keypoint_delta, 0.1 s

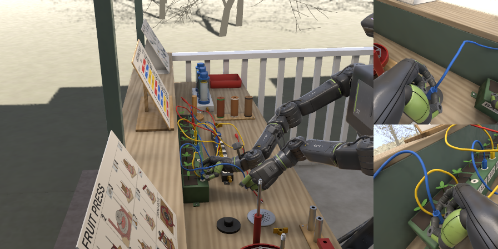R 37 792 1326, -78 54 -31, -43 -11 90, 1, tips 18 35 105, 18 58 107, 6 45 63, -10 43 56, -22 42 51. L 181 730 1174, -53 73 43, 63 0 78, 1, tips 15 -36 105, 18 -59 107, 6 -45 62, -10 -43 55, -22 -42 51. Base. Camera 886, -1 40 92, 100 2 0

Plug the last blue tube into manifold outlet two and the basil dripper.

R502509497497501509501501501t502520488i505480486m500500500r500501499l500501499 L500500500496501496502501503t501491496i502510494m500500500r500500500l500500500 B500500500
